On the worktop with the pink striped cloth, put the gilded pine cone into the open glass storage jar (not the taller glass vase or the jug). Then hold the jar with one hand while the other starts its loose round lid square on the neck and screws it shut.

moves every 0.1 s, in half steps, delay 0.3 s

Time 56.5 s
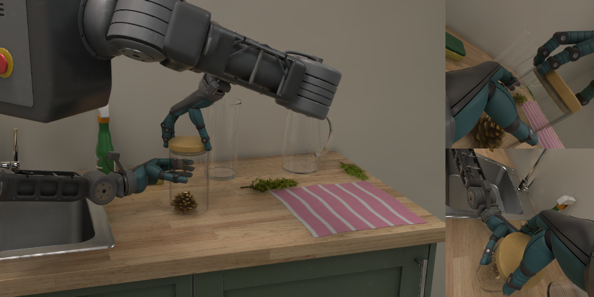C517 R480611623501600499408501538092t514490624i522596627m504598625r487596622e538558536 L479631627600504492492501400095t514511623i521400626m504402626r488403623e356608561

R500502500t499541503m501486500 L500500500500500500500
hold
hold
Rt498541503
Rt498525504i499490502m500491500r501496500 Lt496483502i500506501m501508500r501504501
Rt500504501i500498500m500498500r500499500 L500502498t499497501i500501500m500501500r500501500
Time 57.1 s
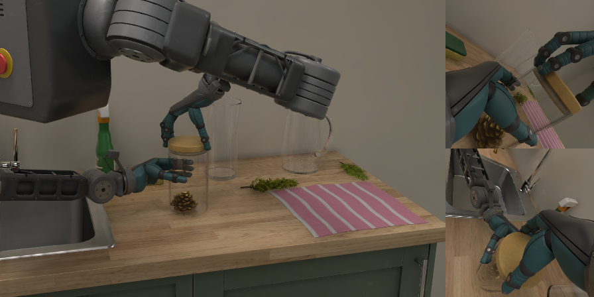C517 R480611624501600499408501538092t514490624i522596627m504598625r487596622e538558536 L479631627600504492492500400095t513511623i521400626m504402626r488403623e356607560

Rt500498499i500501500m500502500r500502500 L500502498504498499500t500502500i500499500m500498500r500498500
Rt500497498i500503499m500504500r500504500 Lt500503499i500497498m500496500r500497500
Rt500493496i500509497m500512498r500512500 Lt500505498i500489495m500490498r500491498
Rt500483490i499521489m500521491r500524491 Lt500513493i500478486m500483492r500483493
Rt501484490i498523486r501520490 L500500500500500498500t503519488i500470477m500477486r500476486
Rt499494496 Lt501514490i500483487
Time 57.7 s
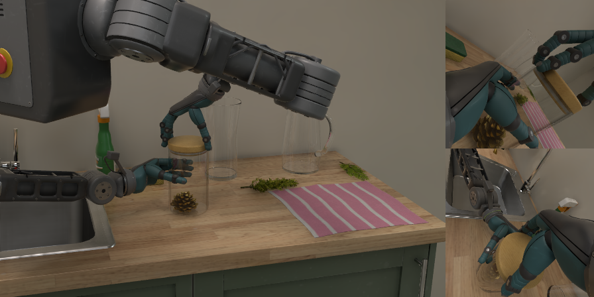C517 R479611624501600499407501538096t514485621i523600626m504604625r487602622e538558536 L479631627600505493493502400096t514515622i521397625m504397626r488399623e357607560

Rt500501500i499505496 Lt499506494i500496496m500490493r500490493
Lt499502497i500503503r500495497
Rt501501500
Ri500499501
hold
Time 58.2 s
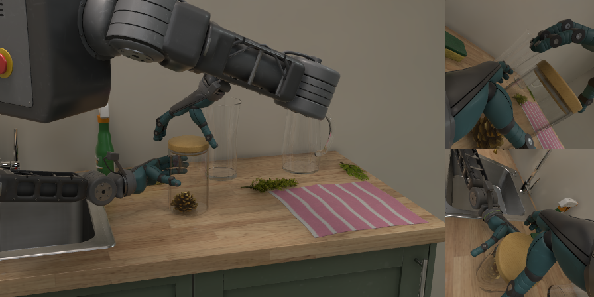C517 R480612624501600499408501538096t515473615i521621614m504621616r488622612e538558536 L479631627600504493493502400096t514533610i521373609m504374612r488374609e357607560

hold
R500498500
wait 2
L498500500
R500498500 L496500501
R500494500 L492500499
R500486500 L486498500
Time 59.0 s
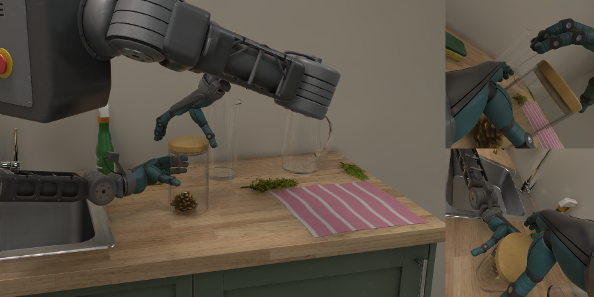C517 R480611624501600499408501538096t515473614i521620615m504621616r488622612e538558536 L479631627600504493493502400096t515533609i521374610m504374612r487373608e357607560

R500476500 L476496501
R500464500 L462494505
R500452500 L446492505
R500442500 L434488504
R500434500 L424484506
